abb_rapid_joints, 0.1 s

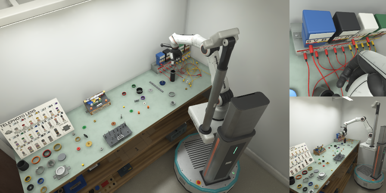R joints -15 28 85 -32 71 28, 649 155 982, -39 15 -91, 80 -44 -42, 6, tips 24 46 154, 25 87 157, 9 61 105, -14 58 93, -31 56 83. Torso joints 515. Base. Camera -741 688 2110, 69 -11 -72, -23 -97 -7
MoveAbsJ [-15.1,27.8,84.9,-31.8,71.3,27.6], vmax, fine, tool0;
g_MoveTo 6.5;
Set_thumb [24.3,46.4,154.4];
Set_index [25.0,87.0,156.8];
Set_middle [8.5,61.4,104.6];
Set_ring [-14.2,57.5,93.1];
Set_little [-30.8,56.1,83.4];
Set_torso [514.5];
Set_base [0.0,0.0,0.0];

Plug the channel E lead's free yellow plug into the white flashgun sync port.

MoveAbsJ [-11.5,26.9,86.2,-24.7,72.0,5.4], vmax, fine, tool0;
Set_thumb [24.4,46.5,154.4];
Set_index [24.8,86.5,156.1];
Set_middle [8.3,61.6,105.0];
Set_ring [-14.2,57.5,93.3];
Set_little [-29.8,55.1,84.4];
Set_base [0.0,0.1,0.0];
